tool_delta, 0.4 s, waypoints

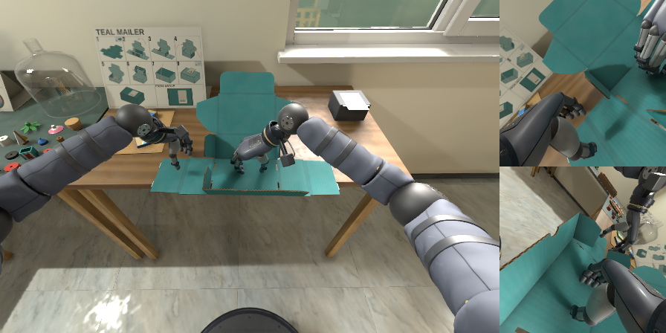R 4 501 427, 3 99 13, -100 3 1, 47, tips 15 15 124, 21 75 125, 4 79 125, -13 80 122, -27 82 110. L -213 487 466, 1 100 -9, -26 -8 -96, 57, tips 15 -9 124, 20 -77 125, 4 -84 125, -13 -84 121, -28 -87 110. Base. Head 0 49. Camera 1300, 0 75 66, 100 0 0

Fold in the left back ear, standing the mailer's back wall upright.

R501503508497499500508t500500500i500515501m500500500r500500500l500500500 L493474482505540498525t500511500i501482500m500488500r500488500l500492498 B500500500
